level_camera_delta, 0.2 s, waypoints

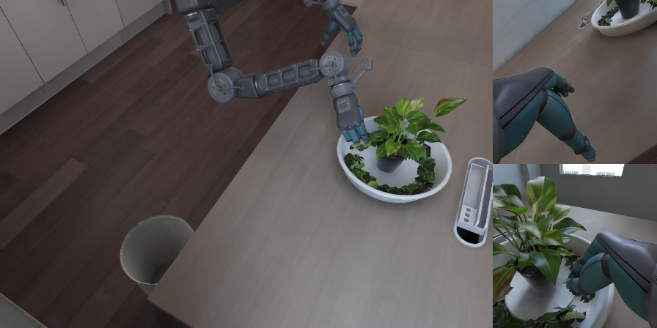R 302 734 692, 50 84 -22, -27 -10 -96, 0, tips 15 37 125, 17 50 125, 6 44 71, -10 41 63. L 293 705 1106, -1 100 -1, -82 0 58, 96, tips 15 12 123, 21 -106 124, 4 -106 125, -13 -107 122. Base. Camera 1558, -3 77 64, 100 4 0

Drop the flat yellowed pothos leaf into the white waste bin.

R482476497496489497500t500504499i500500499m500500500r500500500 L500500500 B500500500
